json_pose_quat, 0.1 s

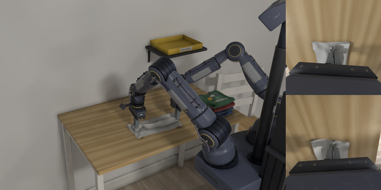R 476 76 34, 6 0 -100, -99 12 -6, 2. L 513 321 35, 6 1 -100, 99 -12 6, 2. Base. Camera -737 1049 985, 75 -46 -47, -51 -86 2
{"right": {"position": [0.476, 0.076, 0.034], "rotation": [0.021, -0.664, 0.747, -0.019], "gripper": 0.002}, "left": {"position": [0.513, 0.321, 0.035], "rotation": [0.016, 0.747, 0.664, 0.024], "gripper": 0.002}, "base": [0.000, 0.000, 0.000]}

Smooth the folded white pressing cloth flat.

{"right": {"position": [0.475, 0.076, 0.032], "rotation": [0.019, -0.663, 0.748, -0.018], "gripper": 0.000}, "left": {"position": [0.512, 0.322, 0.032], "rotation": [0.014, 0.747, 0.665, 0.023], "gripper": 0.000}}
